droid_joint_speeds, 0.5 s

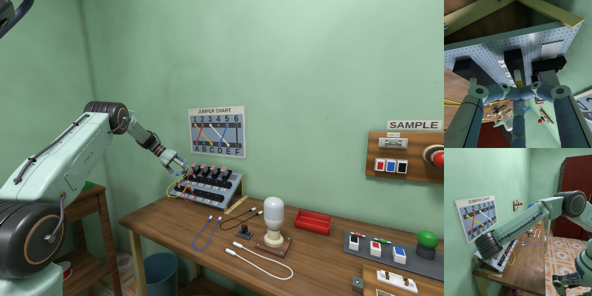R joints -34 44 63 -55 76 105, 600 197 120, 38 -62 -69, 47 -51 72, 0, tips 0 -3 132, 6 6 133, -6 5 133. Torso joints 172. Base. Camera -99 -491 418, 82 55 -19, 55 -84 -5

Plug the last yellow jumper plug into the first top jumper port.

[-0.02, -0.11, 0.12, 0.00, 0.01, 0.03, 0.82, 0.000, 0.000, 0.000, 0.000, 0.000, 0.000, 0.000, 0.000, 0.000, 0.001, 0.001, 0.000, -0.001]
